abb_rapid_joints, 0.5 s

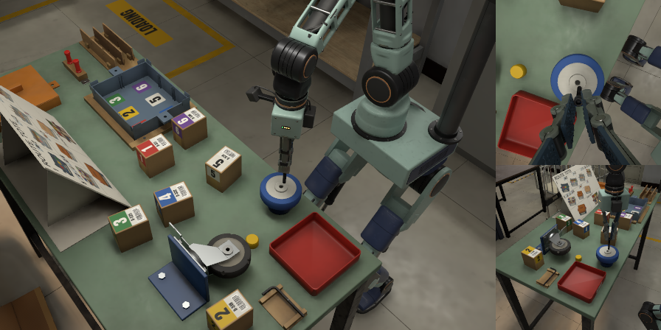R joints 82 11 93 115 -12 67 -113, 395 27 162, 0 0 -100, -77 -64 0, 12. Torso joints 272. Base. Camera 943 583 1025, -41 -52 -75, -79 61 1
MoveAbsJ [81.8,11.0,93.3,114.6,-11.9,66.7,-113.2], vmax, fine, tool0;
g_MoveTo 12.0;
Set_torso [271.7];
Set_base [0.0,0.0,0.0];

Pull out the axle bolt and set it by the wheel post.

MoveAbsJ [81.6,12.4,92.0,115.9,-12.5,64.0,-113.8], vmax, fine, tool0;
g_MoveTo 0.0;
Set_base [-0.1,0.1,0.0];
